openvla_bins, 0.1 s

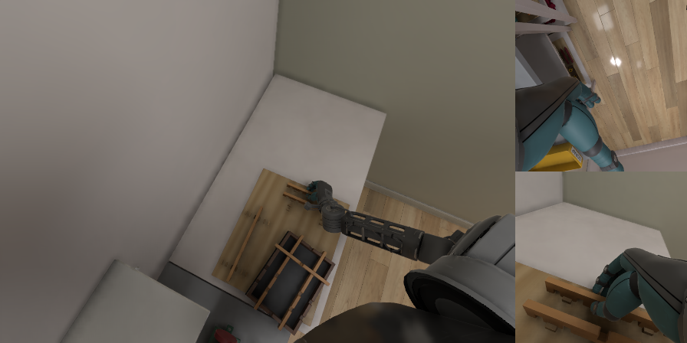R 213 85 960, -31 17 93, 42 -86 30, 13, tips 15 32 124, 24 60 126, 6 60 126, -10 40 66. L 178 797 559, -24 97 -4, 8 -2 -100, 96, tips 15 12 123, 21 -106 124, 4 -106 125, -13 -107 122. Base. Head -35 69. Camera 969, 0 -37 -93

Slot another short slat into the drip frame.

128 129 129 128 128 128 12 128 130 128 128 125 128 128 125 128 128 128 128 128 128 128 128 128 128 255 128 128 128 128 128 128 128 128 128 128 128 128 128 128 128 128 128
